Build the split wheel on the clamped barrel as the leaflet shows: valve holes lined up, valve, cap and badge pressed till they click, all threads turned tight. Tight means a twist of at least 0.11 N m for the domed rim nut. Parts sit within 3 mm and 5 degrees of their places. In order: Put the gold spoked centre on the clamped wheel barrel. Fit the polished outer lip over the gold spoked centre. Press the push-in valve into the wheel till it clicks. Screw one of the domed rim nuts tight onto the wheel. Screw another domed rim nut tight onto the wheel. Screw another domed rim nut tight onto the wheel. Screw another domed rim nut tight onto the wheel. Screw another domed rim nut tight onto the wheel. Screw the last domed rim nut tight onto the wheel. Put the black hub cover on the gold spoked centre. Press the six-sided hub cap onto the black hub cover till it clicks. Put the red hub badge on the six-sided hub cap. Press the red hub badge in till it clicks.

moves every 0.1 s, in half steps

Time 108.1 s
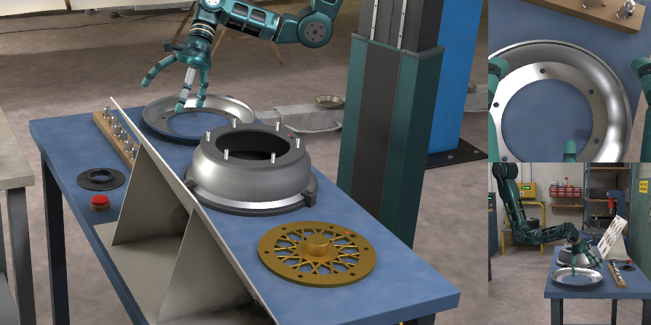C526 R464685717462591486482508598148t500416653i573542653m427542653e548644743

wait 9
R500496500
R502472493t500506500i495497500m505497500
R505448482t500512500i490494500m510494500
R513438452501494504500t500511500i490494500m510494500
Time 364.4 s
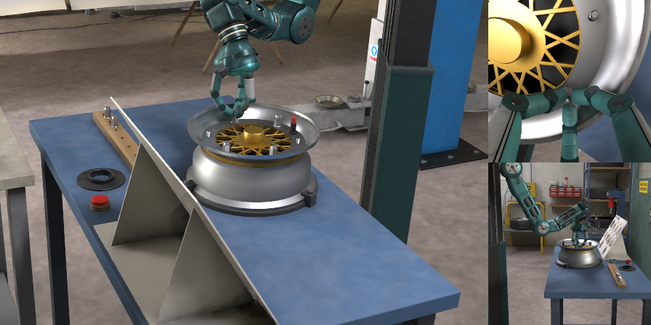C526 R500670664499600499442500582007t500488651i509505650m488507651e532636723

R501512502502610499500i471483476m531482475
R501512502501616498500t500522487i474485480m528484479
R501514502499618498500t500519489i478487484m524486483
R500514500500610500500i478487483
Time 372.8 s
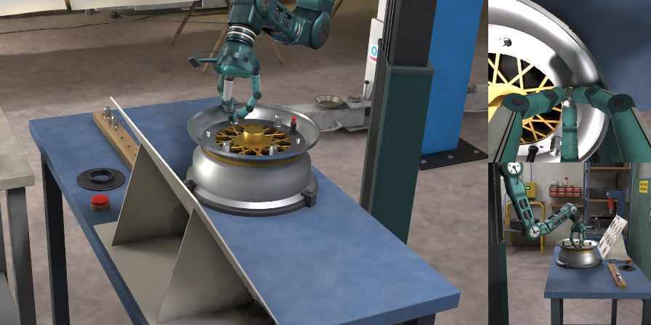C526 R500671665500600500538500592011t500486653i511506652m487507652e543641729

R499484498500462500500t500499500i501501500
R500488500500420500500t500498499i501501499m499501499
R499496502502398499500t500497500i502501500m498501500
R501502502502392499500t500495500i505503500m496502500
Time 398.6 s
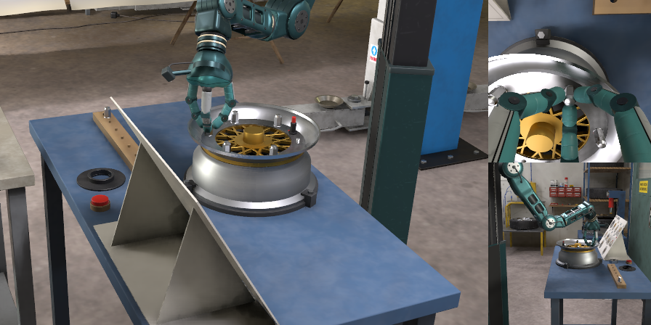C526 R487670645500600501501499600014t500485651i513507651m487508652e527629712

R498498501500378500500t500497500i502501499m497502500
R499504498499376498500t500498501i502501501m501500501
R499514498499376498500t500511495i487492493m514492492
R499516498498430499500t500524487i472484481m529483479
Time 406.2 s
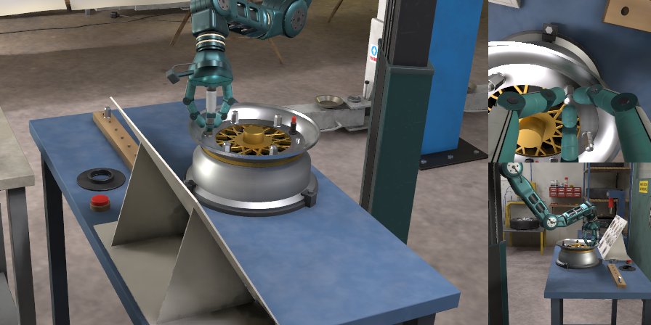C526 R487669645500600501479499598013t500485650i512507650m486508651e525628711

R498506499499378498500t500496502i504502502m502499501
R498516499500376500500i505503503
R500516500499428498500
R502508499499522498500t500510495i488493493m512493492
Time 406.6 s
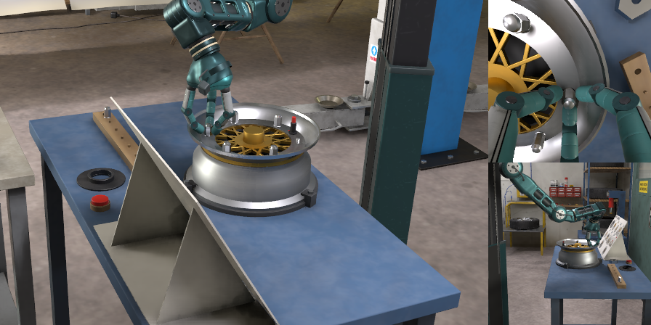C526 R487672645500600500417500556018t500481652i515509652m487508653e517618704

R500504500500596500500t500523487i473485481m526485479
R500502500501624502500t500530480i466480470m535480467
R500500500500628500500t500526482i469482472
R500502500498626501500t500525483
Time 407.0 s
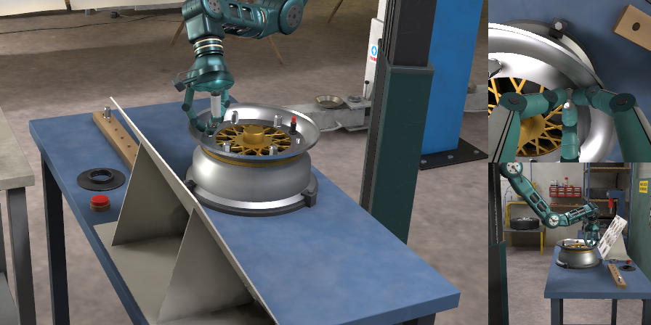C526 R487672645500600502478498598008t500487650i510506649m489506651e525628711

R500500500496600499500
R500498500496554499500
Rm533481470
R499498498t500520488i474485480m529484477
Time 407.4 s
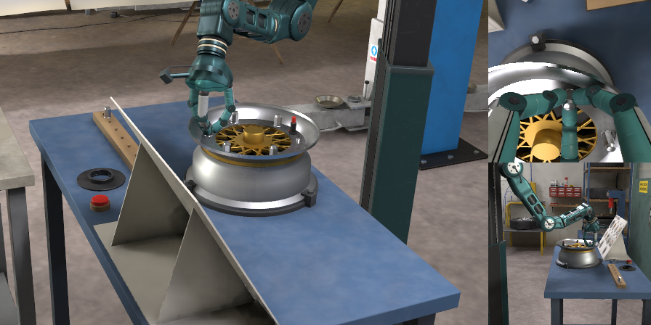C526 R487672645501600500523500597008t500488649i510506649m489506650e530631713

Rt500516491i478488485m525486482
R499494498t500508496i488493493m513492492
R499488498501498502500t500501500i499500500m501500500
R499484498500472500500t500500499i500500499m499500500
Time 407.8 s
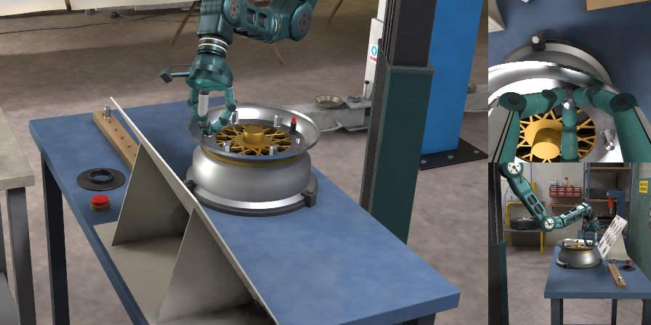C526 R487671645500600500521500598012t500486651i512507651m487507652e530631713

R500484500500428500500t500499499i501500499
R501490502500392500500
R499498502500378500500
R498506501499376498500t500499503i505503503m498501501
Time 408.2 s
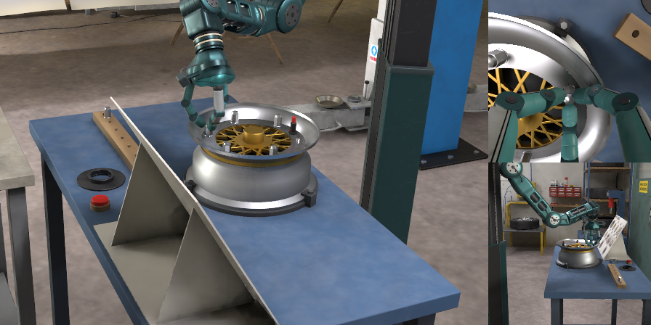C526 R487669645499600500449499586013t500485650i512507649m487507651e523626709

R498516499501376498500
R500518500501430498500t500500501i498499500m504497498
R502510499499522498500t500502498i494496497m507496497
R501504504500594500500t500505497i491495496m511494495
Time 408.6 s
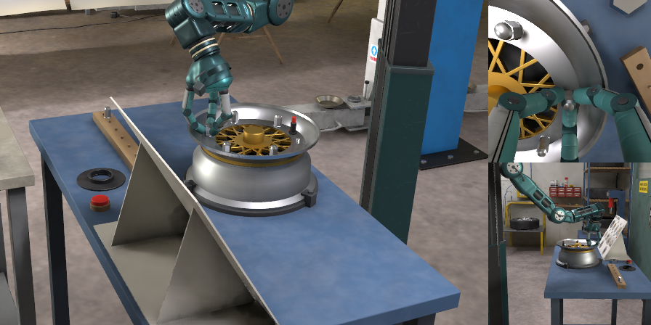C526 R487672645500600500430500572012t500485651i511506650m487508651e518620705

R501500504500622500500t500505497i493496497m511494495
R502502501500628500500t500506497m511493494
R502504499500628500500t500507497i493496496m512493494
R502498499498600499500t500503499i496498498m506497497
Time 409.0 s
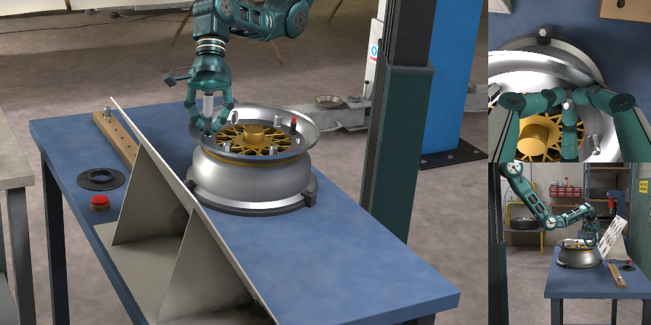C526 R487672645500600501510499600011t500486650i511506650m488507652e527629712

R502490499498552499500t500499500i500500499m499500500
R501486498498490501500i501500500m499501500
R499488498501430502500t500498500i501501500m498501500
R500494500500392500500t500498500
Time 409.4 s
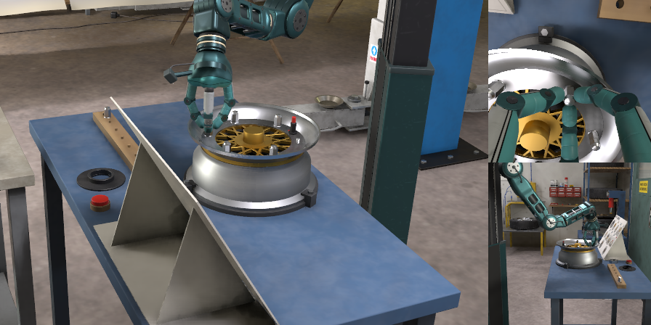C526 R487670645500600501490499599015t500484651i513507651m486508652e527629712

R498496501499378498500
R498504499498376499500t500502502i503502502m503498501
R498514499499378498500t500502502
R500516500499430498500t500503501
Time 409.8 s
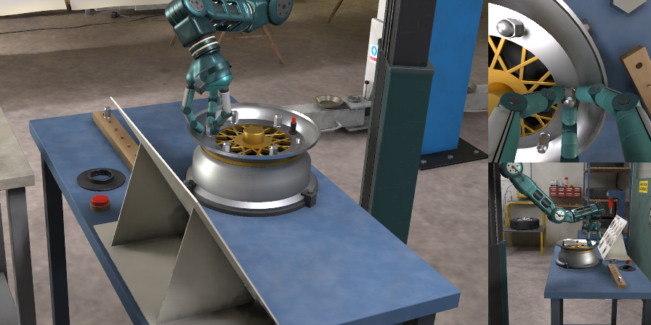C526 R487671645500600501419500558015t500484653i515509652m487507653e517620705

R500508500500524500500t500505498i493496497m507496496
R500504500501594502500t500516491i479488487m522487485
R501502502500622500500t500524484i471483477m532481473
R500502500498628501500t500522486i475486481m530483476
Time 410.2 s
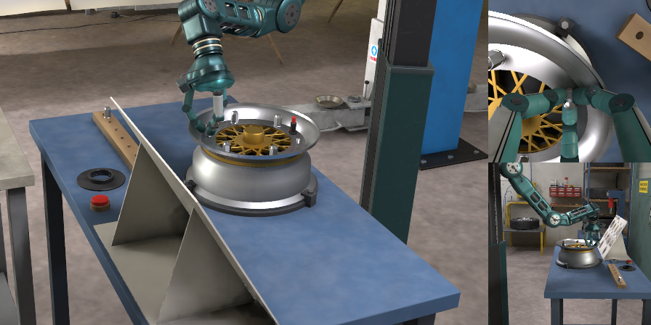C526 R487672645500600501467499594009t500487651i510506650m489507652e522625709

R500502500500628500500t500520487i477487482m528484477
R500496500498600499500t500510494i488493492m515491490
R500488500496552499500t500500501i499500500m500500501
R500484500498490501500t500499500i501500500m499501500
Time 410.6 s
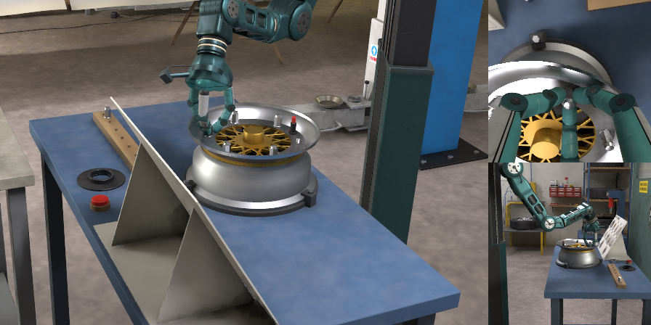C526 R487671645501600500521499598012t500486652i512507651m487507653e529631713

R500484500498430501500t500499500i501501500m499501500
R500490500500392500500t500498499i501501499m499501499
R498498501500378500500t500498499i501501499m498501499
R498506499500376500500t500511495i488493494m515491491
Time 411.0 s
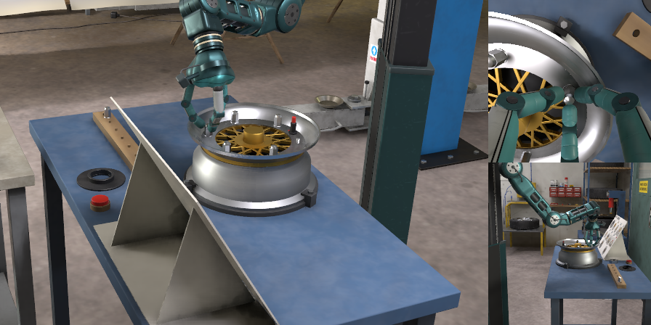C526 R487670645499600501448499586015t500484651i513508650m486508652e522625709

R498516499499376498500t500513495i485492493m518490490
R499516498499430498500t500512495i486492493m517490491
R500514500499524498500t500512495i487492493m518490490
R500514500502596499500t500512494i486492492m519489489
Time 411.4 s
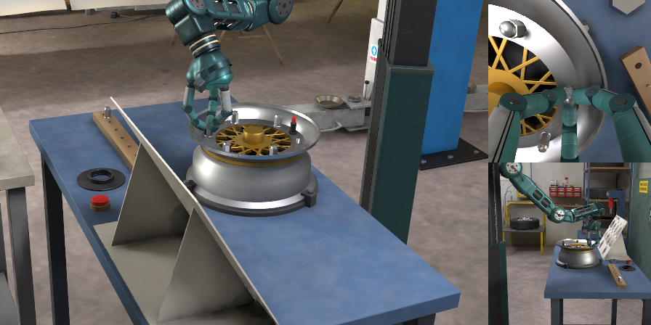C526 R487670645500600500430500572009t500487651i511506650m489507651e517619705

R500514500502622499500t500513494i485491491m519489488
R500514500500628500500t500514493i484491490m520488488
R500514500500628500500t500515492i483490489m521488486
R500510500500600500500t500507496i491495495m511494494
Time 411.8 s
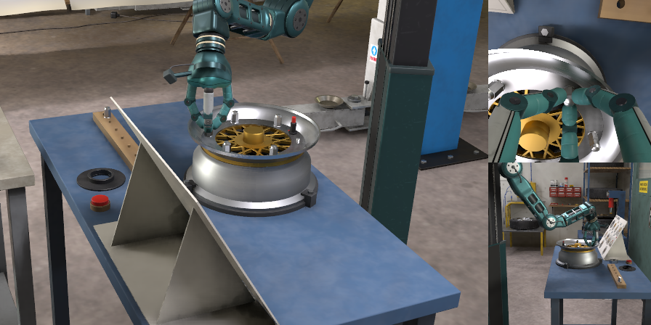C526 R487670645501600500509500600009t500487651i511506650m489506651e527629712

R499502498500552500500t500499500i500500501m500500501
R499500498i501500500m499501500
R499500498t500499500i501501500m499501500
Rt500498500i501501499m499501499
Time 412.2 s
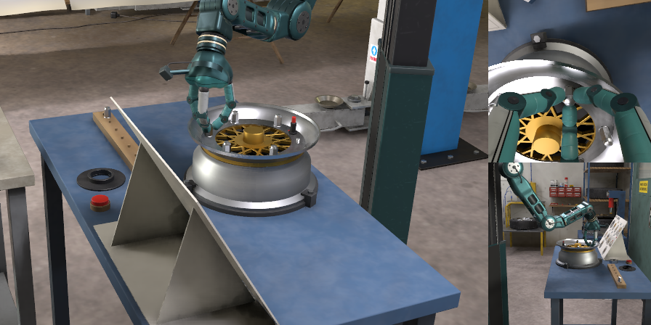C526 R487670645501600501522499598014t500485651i512507650m486508652e529630712

hold
Ri501501500
R500500500500474500500
R500498500500428500500
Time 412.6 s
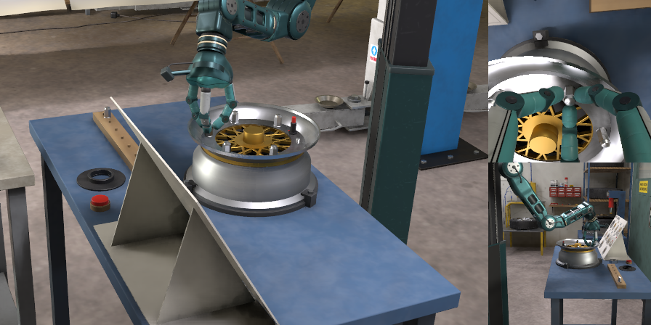C526 R487670645501600501509499600016t500483651i514508650m486508651e529630712

R498496501500394500500
R498498501498380501500
R498504499498376499500t500502501i500500502m502499501
R498514499499376498500
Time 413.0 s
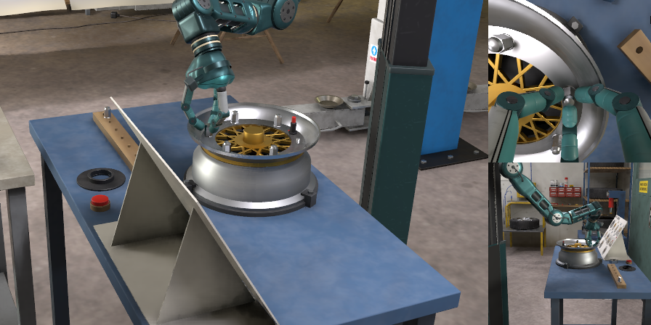C526 R487671645500600500431500572016t500484652i514508651m486508652e520623707

R500514500499430498500t500497501
R500508500500522500500i497498500m498501500
R500504500500594500500t500511495i488493493m514492492
R501502502500622500500t500524488i477486483m527484481
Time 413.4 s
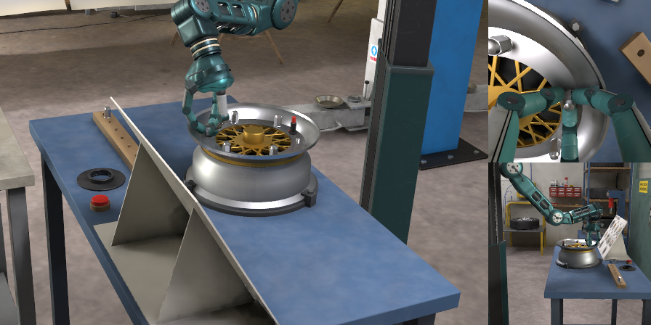C526 R487672645500600500447500585011t500486651i510506651m486508652e520623707

R501502504500628500500t500531480i467481469m538478466
R501502504499628498500i467481468
R502498501498600499500t500514492i482489487m521488486
R502490499498552499500t500499500i501500500m499500500
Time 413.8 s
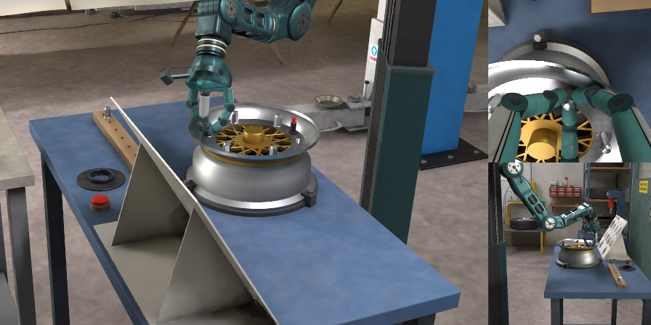C526 R487672645500600501520499598009t500487650i510506651m488507652e529630713

R502484499498490501500t500498500i501501500m498501500
R502484499498430501500t500498500i501501500m498501500
R501490502500392500500t500498500i501501500m498501500
R498498501500380500500t500498500m498501500
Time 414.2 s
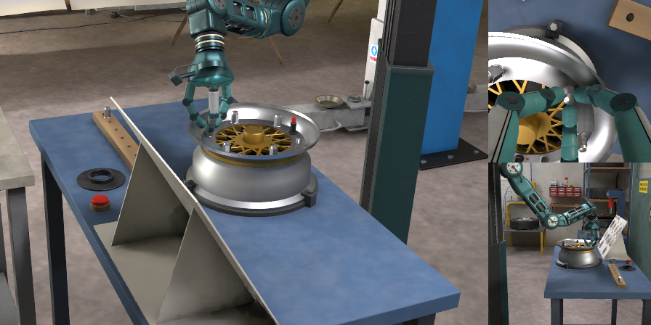C526 R487670645500600501469499595016t500484651i513508651m485509652e525628711

R498506499500378500500t500497501i502501501m501499500
R498514499499376498500t500509496i486492493m515491492
R499514498499428498500t500522488i472484480m529483479
R499508498499522498500t500529481i465480468m535480468
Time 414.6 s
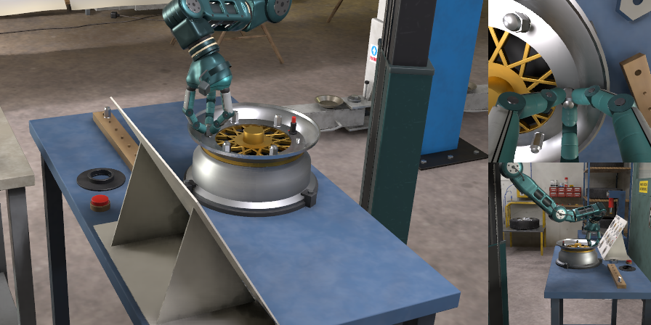C526 R487672645500600500419500558009t500486650i510506650m489506650e516618704

R502504499500596500500i467481470m534481470
R502504499501624502500t500526483
R502504499501628502500
R502504499498626501500
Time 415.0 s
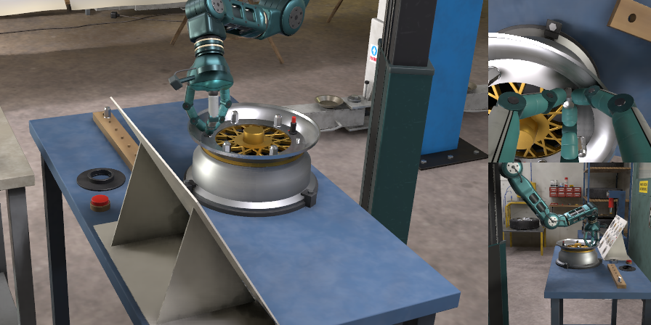C526 R487672645500600502489498599005t500488649i509505650m491505649e525627711

R499500498496600501500t500514493i482490488m519489488
R499492498496552501500t500497501i502501501m497502501
R499488498498494501500t500497501i503502501
R499488498498442501500t500497500m496502500
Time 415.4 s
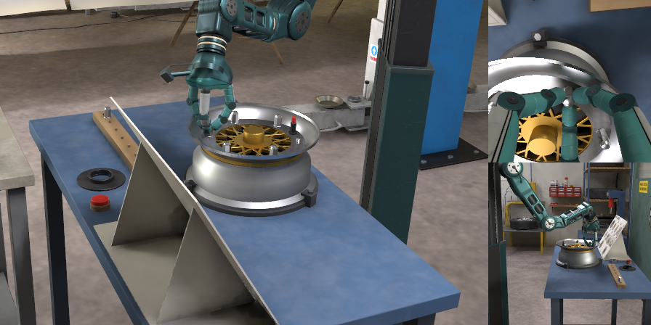C526 R487671645501600501511499599012t500485650i512507651m488507650e529630713

R499490498498408501500m498501500
R500496500500396500500i500500499
R499504498500392500500
R498514499500392500500t500501500i499500499
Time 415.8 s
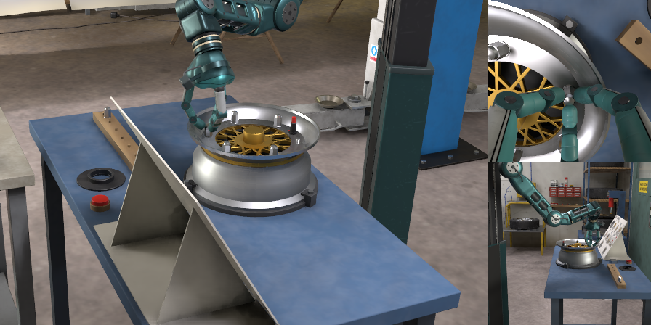C526 R487670645500600501441499581014t500484650i513508650m487508650e521624708

R499516498498416499500t500495503i503502502m500500502
R500510500498458499500t500500501i497498499m503498499
R500502500500488500500t500513493i481489488m519489488
Rt500526484i469482475m531482474
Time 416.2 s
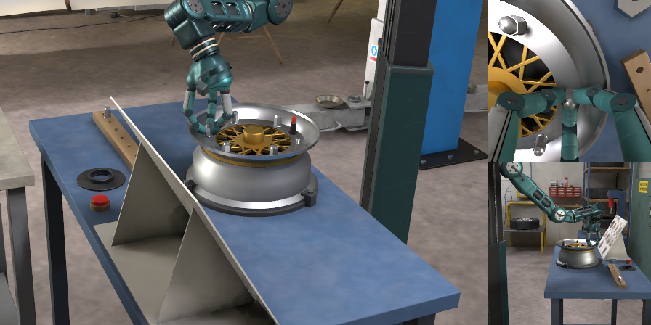C526 R487672645500600500420500561010t500486649i511506650m489506650e517619705

Rt500525483i467481471m532482471
Rt500522485m530483473
Rt500523485m531482473
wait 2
R500500500500506500500
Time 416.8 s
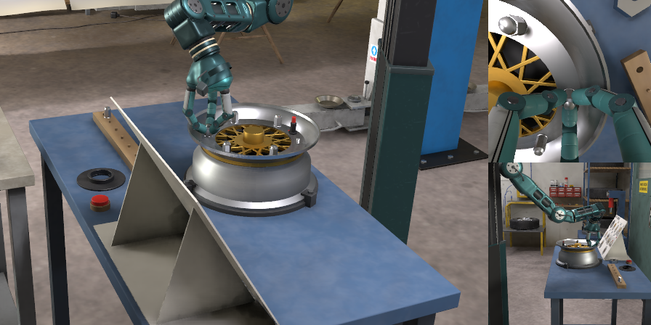C526 R487672645500600500421500561008t500487649i510506649m489506649e517619704

R500500500500520500500
R500500500500534500500
R500500500500548500500
R500502500500556500500
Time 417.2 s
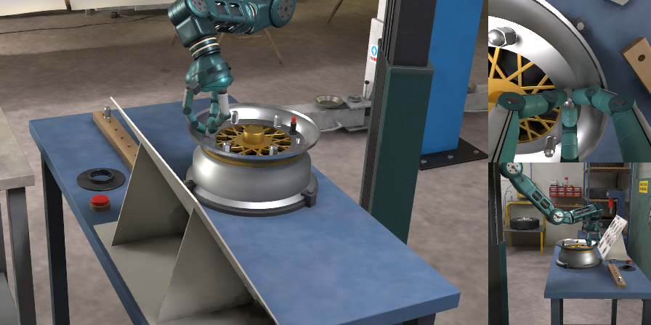C526 R487672645500600500436500577005t500489648i510506650m491505648e519622707

R502504499500558500500t500523485i468481470
R501504498500558500500i469482472
R499504498500558500500
R499504498500558500500
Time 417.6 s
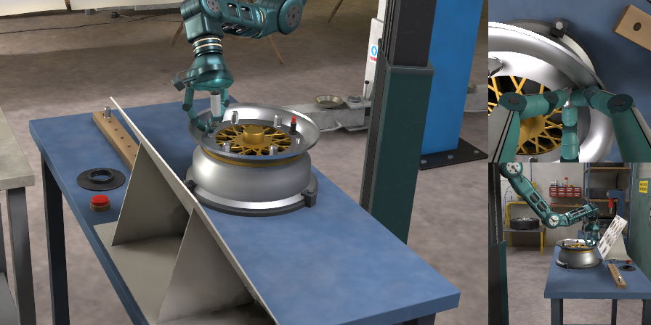C526 R487672645501600501472500596004t500489648i508505649m491505649e524627710

R501504498498558501500
R501504498499560502500
R499504498501560502500
R499504498500548500500
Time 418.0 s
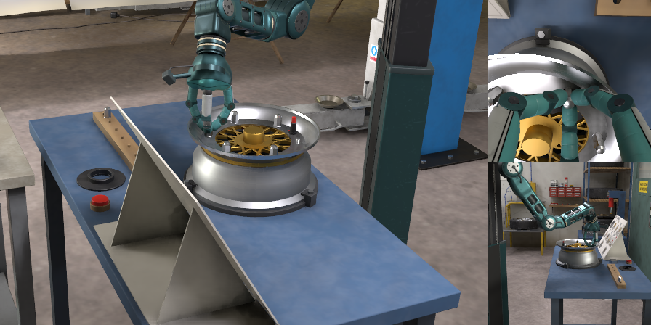C526 R487672645500600500512500599006t500488649i509505650m490506649e529630713

R499504498500526500500
R499502498500500500500
hold
Rm532482471
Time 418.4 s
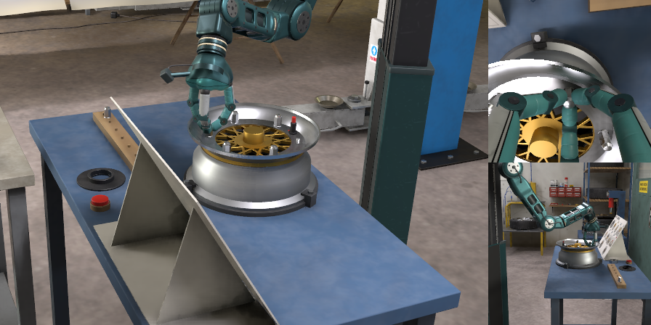C526 R487671645500600500518500598007t500488649i510506650m490506649e529631713

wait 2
Rt500524484i469482473m531482473
R499502498t500512493i483490489m517490489
Rt500501500i499500500m501500500
Rt500499500i501500500m499500500
R499502498t500499500i501500500
